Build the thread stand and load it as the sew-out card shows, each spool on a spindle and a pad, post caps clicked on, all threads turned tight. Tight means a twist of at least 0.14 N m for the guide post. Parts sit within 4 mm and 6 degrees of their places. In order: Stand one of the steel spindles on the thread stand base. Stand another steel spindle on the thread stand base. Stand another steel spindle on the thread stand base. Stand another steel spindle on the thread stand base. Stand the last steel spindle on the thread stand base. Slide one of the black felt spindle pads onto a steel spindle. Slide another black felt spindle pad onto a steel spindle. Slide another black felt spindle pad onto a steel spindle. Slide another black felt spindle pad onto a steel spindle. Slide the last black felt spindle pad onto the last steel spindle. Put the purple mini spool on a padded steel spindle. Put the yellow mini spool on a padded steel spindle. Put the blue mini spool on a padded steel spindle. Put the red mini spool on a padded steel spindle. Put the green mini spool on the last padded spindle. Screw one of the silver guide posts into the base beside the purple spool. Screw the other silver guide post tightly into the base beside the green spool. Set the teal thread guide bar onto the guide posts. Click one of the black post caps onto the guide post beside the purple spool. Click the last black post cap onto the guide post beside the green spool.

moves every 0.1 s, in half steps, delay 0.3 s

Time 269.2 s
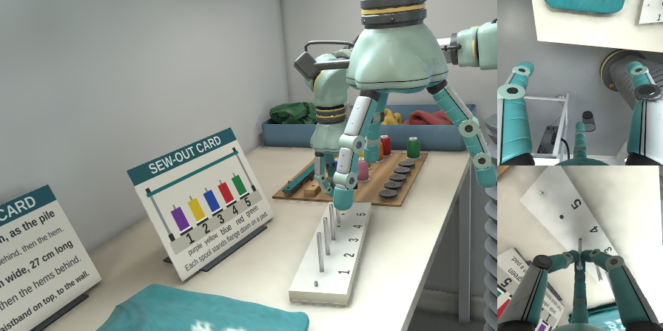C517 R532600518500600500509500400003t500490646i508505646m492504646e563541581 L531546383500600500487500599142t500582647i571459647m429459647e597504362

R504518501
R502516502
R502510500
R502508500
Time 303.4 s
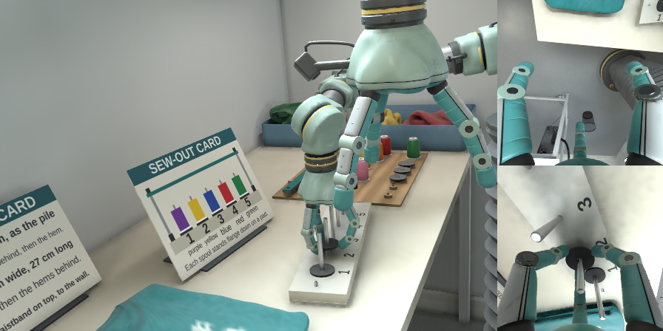C517 R522615487500600500526500404039t500472646i524514646m476513647e552550550 L531546383500600500487500599142t500582647i571459647m429459647e597504362

hold
Rt500502500i496499499m503498499
R502492502t500499500i499500500m500499500
R502478502t500498500i501501500m499501500
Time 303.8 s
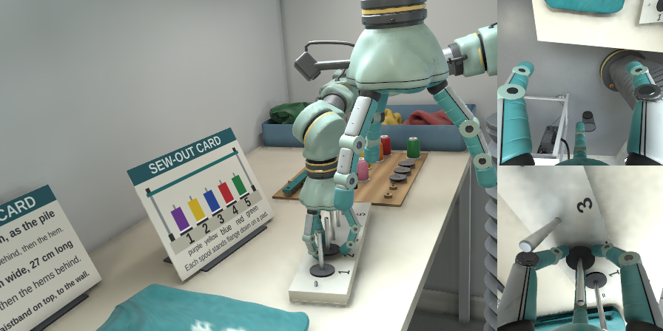C517 R522617487500600500526500404039t500472646i525514647m477514646e552551550 L531546383500600500487500599142t500582647i571459647m429459647e597504362

R502458500t500497500i503502500m498501500
R502426500t500497500i504502500m497502500
R504402503
R514390516i502501500m497502500
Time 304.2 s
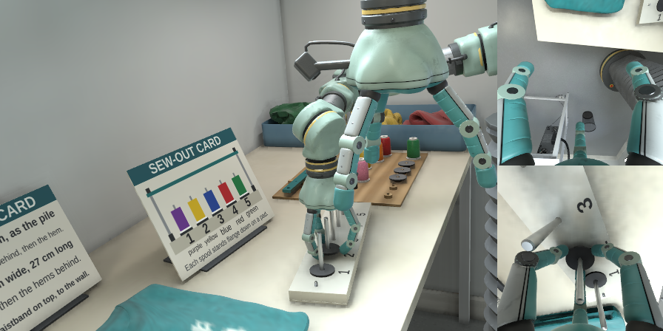C517 R522616487500600500526500404042t500471646i525514647m475515647e552550551 L531546383500600500487500599142t500582647i571459647m429459647e597504362

R527400534t500499500i501501500m498501500
R549434564t500499500
R568470589t500499500m499500500
R580500603
